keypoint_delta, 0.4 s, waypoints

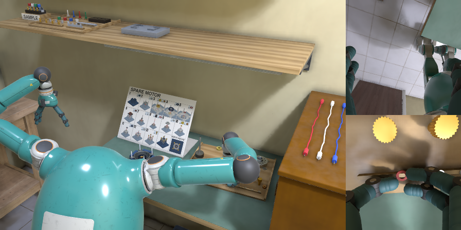R 245 949 1141, 2 100 -1, 91 -2 -41, 7, tips 0 -15 130, 12 11 131, -12 8 131. L -565 720 1312, 0 100 0, 98 0 -22, 126, tips 0 75 145, 12 -74 147, -12 -74 147. Camera 1815, 0 46 89, 100 0 0

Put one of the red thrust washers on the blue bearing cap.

R500502501506499497493499503t500504498i500496498m500498499 L500500500500500501500500500
